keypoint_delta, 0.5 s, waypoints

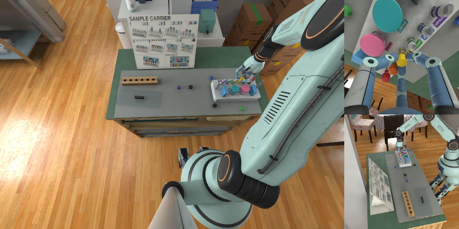R 426 569 457, 1 100 0, -15 0 99, 18, tips 0 -16 146, 15 9 146, -15 9 146. Base. Camera 1493, 0 93 36, 100 0 0

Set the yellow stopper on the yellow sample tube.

R500504500501500495499500504t500498500i502501500m498502500 B500500500
